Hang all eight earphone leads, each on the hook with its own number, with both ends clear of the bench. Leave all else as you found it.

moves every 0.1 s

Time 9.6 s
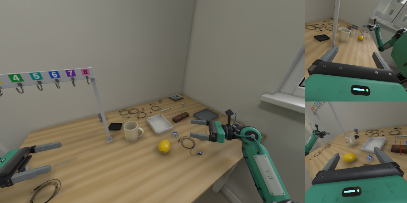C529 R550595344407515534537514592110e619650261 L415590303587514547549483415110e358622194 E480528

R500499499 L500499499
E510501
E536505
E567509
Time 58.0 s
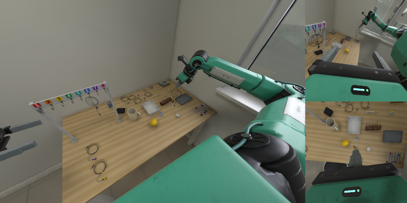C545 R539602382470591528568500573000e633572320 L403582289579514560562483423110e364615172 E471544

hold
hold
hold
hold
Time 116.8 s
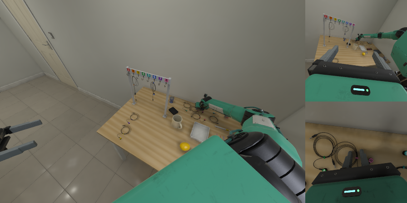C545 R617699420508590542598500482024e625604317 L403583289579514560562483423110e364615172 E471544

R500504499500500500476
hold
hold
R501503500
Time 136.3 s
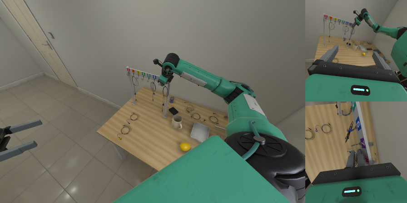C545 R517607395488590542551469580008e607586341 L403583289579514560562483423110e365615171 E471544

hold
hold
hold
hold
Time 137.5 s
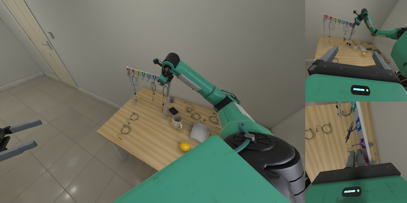C545 R518607395488590542551469580008e599601340 L403583289579514560562483423110e365615171 E471544

R499499499e473533497
Re472530497
R500499499e482517498
Re492506500
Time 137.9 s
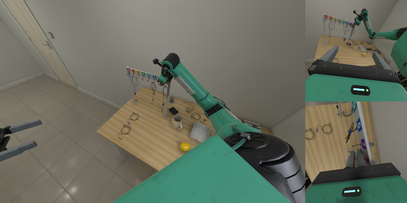C545 R517607395488590542552469580008e590612338 L403583289579514560562483423110e365615171 E471544

hold
hold
hold
R498497494e503494502
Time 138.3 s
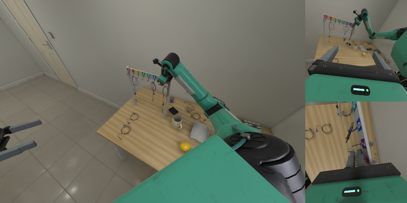C545 R517607395488590542552469580008e590613338 L403582289579514560562483423110e364614171 E471544

R494496488500499500516e506488504
R488493478e506483507
R484493471500500501500e505482508
R488498470501502502500e509486503
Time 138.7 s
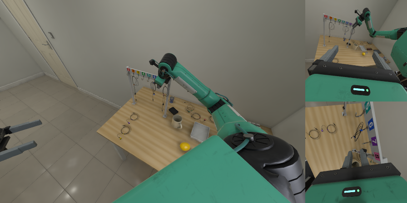C545 R512605385488589543552469580024e592606340 L403583289579514560562483423110e365615171 E471544

R498506475501504504500e519490496
R513519484502507508500e536494483
R526531492503509511500e548498470
R534537497503510512500e554499461
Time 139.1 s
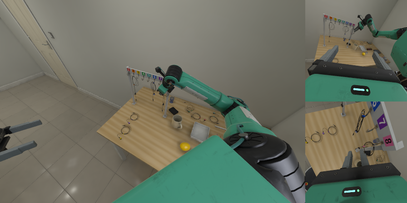C545 R518615379482586548564473572024e607603333 L403583289579514560562483423110e365615171 E471544

R537537500502510512500e553493458
R539535502501510510500
R540533503500510508500
R543531505498510506500
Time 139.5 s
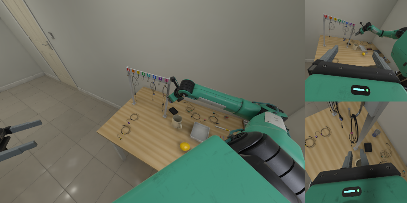C545 R533628381478583552576481562024e629596317 L403583289579514560562483423110e364615172 E471544

R545528507496510504500e530462478
R548525509494510502500e521464484
R549523510492510501500e515465489
R549522510492510499500e510483489
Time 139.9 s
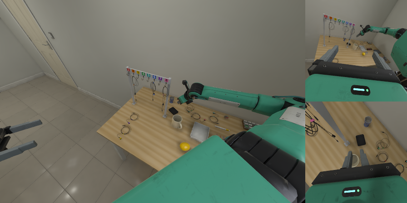C545 R555641386483587547586490550024e639579309 L403583289579514560562483423110e364615172 E471544

R548521509493511498500e507505486
R549522508494512499500e506518482
R550523508495513499500e505522481
R550524507496513499500e503521483
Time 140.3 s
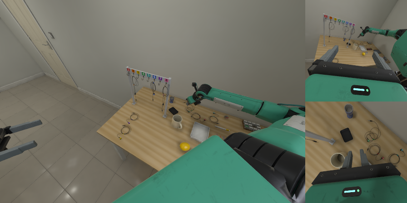C545 R573649390491590542593492536024e642585302 L403583289579514560562483423110e364615172 E471544

R549524506498513500500e502518484
R548525506499514501500
R548525506500515501500
R547526506500515500500
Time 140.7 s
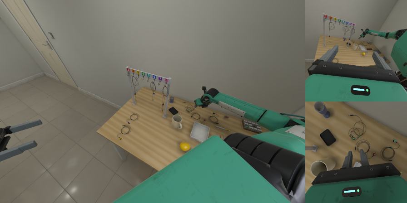C545 R595660394498591540599495516024e643593294 L403583289579514560562483423110e364615172 E471544

R544526506500515500500
R538527505500514501500e497510498
R530529503501512501500e497506502
R520532502501511501500e495510503
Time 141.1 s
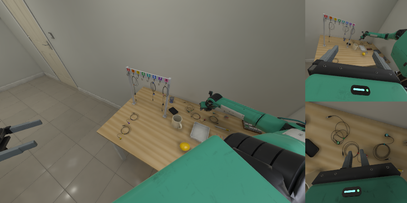C545 R613675397506591540600496493024e642597292 L403583289578514560562483423110e364615172 E471544

R511533501501510502500e491519503
R505533500501509502500
R501533499501508502500
R499526499501506501500
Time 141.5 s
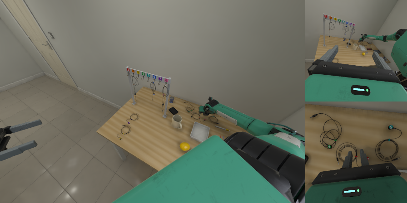C545 R615690397509591540598499480024e638607293 L403583289578514560562483423110e364615172 E471544

R499516499501504500500
R500507499
R500502498500501500500
hold
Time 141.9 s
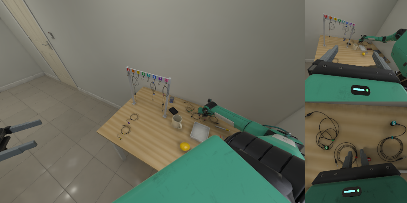C545 R615693397510591540597500477024e635611293 L403583289579514560562483423110e364615172 E471544

hold
hold
R500502500
R499506500
R499508499501500501500
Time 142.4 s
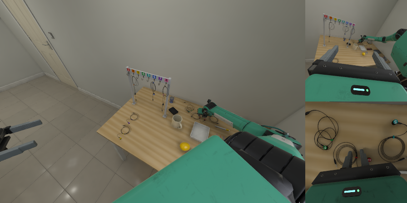C545 R615695397510591540597500477024e635612293 L403583289579514560562483423110e364615172 E471544

R499507500
R500506499
R500504499
R499503499
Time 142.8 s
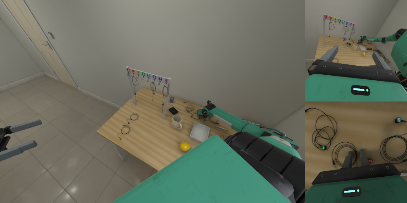C545 R615698397509591540597500477024e634614293 L403583289579514560562483423110e364615172 E471544

R499503499
R500504499
hold
R500503499
